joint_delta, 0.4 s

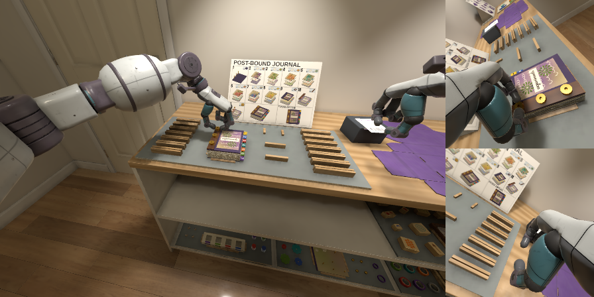R joints 151 70 -101 114 -104 71 -133, 741 -351 172, 0 0 -100, 100 -1 0, 16, tips 24 33 133, 26 84 136, 9 54 93. L joints 122 41 -79 81 108 -71 -43, 845 144 60, 0 5 -100, -17 98 5, 6, tips 24 -39 133, 27 -74 136, 9 -56 78. Torso joints 270. Base. Camera 266 16 412, 78 15 -61, 18 -98 0

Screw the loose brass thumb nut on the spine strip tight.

R498500499499499498500501t500500500i500500500m500500500 L548549426616324618929504t500503500i499496499m500500500 T501 B500500500
